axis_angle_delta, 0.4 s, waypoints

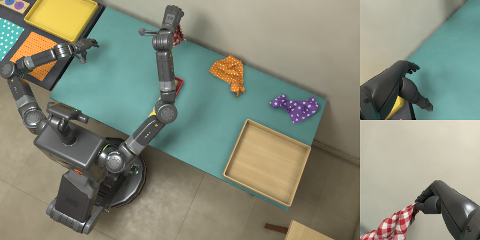R 754 -183 467, 61 10 -78, 77 14 62, 0, tips 15 39 126, 21 51 126, 4 49 126, -13 47 122, -28 49 110. L 540 237 132, 9 -1 -100, -98 17 -9, 96, tips 15 12 123, 21 -106 124, 4 -107 125, -13 -107 122, -28 -104 102. Base. Camera -3 -558 1626, 26 11 -96, 42 -91 1

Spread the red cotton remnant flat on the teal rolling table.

right position: -2.1 5.0 3.0; thumb: 0.1 1.6 -0.6; index: -0.1 -0.9 -0.3; middle: 0.1 -0.5 -0.3; ring: 0.0 0.0 0.0; little: 0.0 0.0 0.0
left position: 0.0 0.0 0.0; thumb: 0.0 0.0 0.0; index: 0.0 0.0 0.0; middle: 0.0 0.0 0.0; ring: 0.0 0.0 0.0; little: 0.0 -0.1 0.0
